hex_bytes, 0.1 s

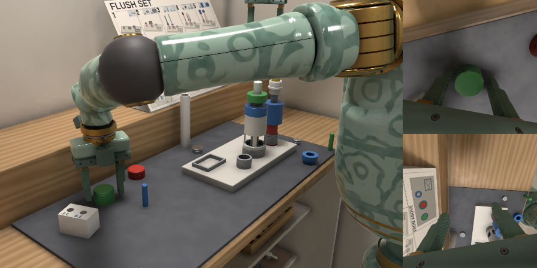R 182 184 1250, 0 100 0, 93 -1 -36, 68. L -200 452 788, 0 100 0, 90 0 44, 58. Base. Camera 483, 0 38 93, 100 -1 0

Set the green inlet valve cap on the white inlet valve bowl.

80080080080080080061A80080080080080080079B800800800
